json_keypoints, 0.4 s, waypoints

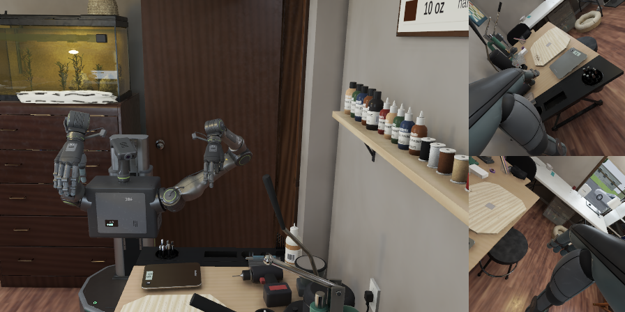R 711 3 365, 0 0 -100, 100 0 0, 114, tips 18 -13 147, 25 124 148, 5 125 149, -15 125 145, -33 123 122. L 354 472 275, 0 0 -100, -100 0 0, 114, tips 18 2 148, 31 -163 124, 4 -162 138, -10 -31 88, -21 -32 97. Camera 2211 570 902, -96 1 -27, 0 100 1
{"right": {"points": [711.1, 3.5, 485.4, 643.5, 3.2, 365.7, 777.7, 3.1, 365.1], "thumb": [17.7, -12.6, 147.0], "index": [25.1, 124.1, 148.4], "middle": [4.7, 124.6, 149.1], "ring": [-14.9, 125.1, 144.7], "little": [-33.4, 122.9, 122.4]}, "left": {"points": [354.7, 472.0, 394.7, 287.3, 472.1, 274.9, 421.5, 471.8, 274.5], "thumb": [17.5, 2.4, 147.8], "index": [30.6, -163.2, 124.2], "middle": [4.5, -161.6, 138.0], "ring": [-9.7, -30.6, 87.6], "little": [-21.4, -31.5, 96.8]}}

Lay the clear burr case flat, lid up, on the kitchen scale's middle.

{"right": {"points": [709.3, 3.5, 526.3, 642.0, 3.4, 406.5, 776.2, 3.2, 406.2]}, "left": {"points": [354.4, 471.7, 435.9, 287.3, 471.8, 315.9, 421.5, 471.6, 315.9], "thumb": [17.6, 2.5, 147.7], "index": [31.8, -170.6, 115.8], "middle": [4.5, -161.8, 137.8], "ring": [-10.0, -33.9, 81.0], "little": [-18.4, -31.9, 89.5]}}
